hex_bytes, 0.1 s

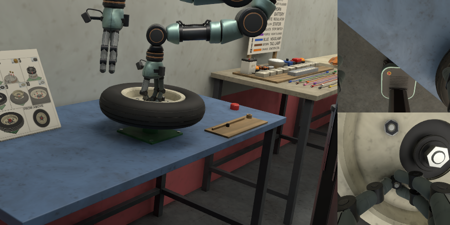R -26 392 1515, 0 100 0, 65 0 76, 2, tips 0 -10 145, 12 9 146, -12 10 147. L -139 213 1211, 0 100 0, -1 0 100, 126, tips 0 75 145, 12 -74 147, -12 -74 147. Base. Camera 528, 2 27 96, 100 -9 0

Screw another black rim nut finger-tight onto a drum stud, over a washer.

80A7FF7FE800803AA3FFF8007F180480080080080080F807800800800800800800000800800800800800800800800800800800800
